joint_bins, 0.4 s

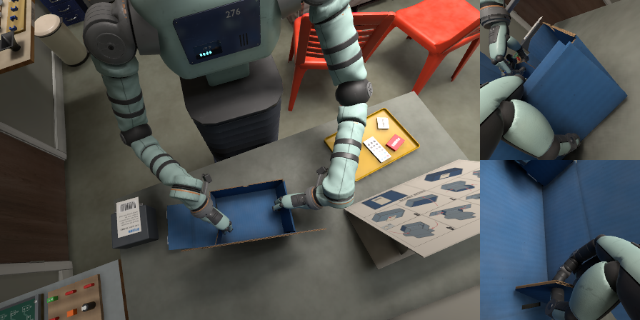R joints 13 22 -24 106 40 -77 10, 451 -150 50, 17 -17 -97, 76 65 2, 0, tips 12 30 91, 17 41 91, 5 38 52. L joints 33 24 -35 74 105 -80 -51, 434 61 24, -1 -19 -98, 10 98 -19, 22, tips 12 -25 103, 17 -59 105, 4 -60 105. Torso joints 328. Base. Camera 555 -33 803, -38 -1 -93, 25 96 -11

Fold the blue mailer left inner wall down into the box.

128 128 128 128 128 128 128 0 128 128 128 128 128 128 128 128 128 128 129 128 129 128 128 128 22 128 128 128 128 128 128 128 128 128 128 128 128 128
